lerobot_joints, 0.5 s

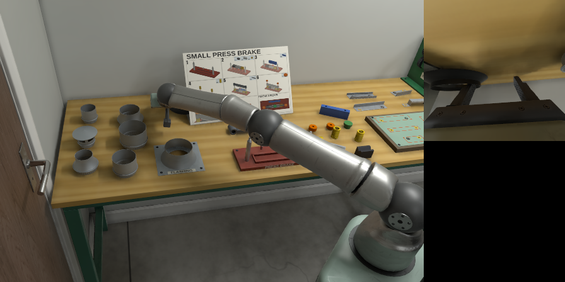R joints -3 76 -13 28 -33 44 64, 904 -109 21, 57 -52 -64, 67 74 0, 80. Torso joints 358. Base. Camera 85 750 777, 45 -65 -62, -80 -60 5
{"j1.pos": -3.5, "j2.pos": 75.9, "j3.pos": -12.7, "j4.pos": 27.8, "j5.pos": -32.6, "j6.pos": 43.7, "j7.pos": 64.1, "grip.pos": 73, "t1.pos": 358.5, "forward.pos": 0.0, "left.pos": 0.0, "turn_left.pos": 0.0}

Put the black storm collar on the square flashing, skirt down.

{"j1.pos": -2.6, "j2.pos": 70.5, "j3.pos": -6.2, "j4.pos": 35.4, "j5.pos": -29.4, "j6.pos": 41.5, "j7.pos": 54.1, "grip.pos": 25, "t1.pos": 358.5, "forward.pos": 0.0, "left.pos": 0.0, "turn_left.pos": 0.0}
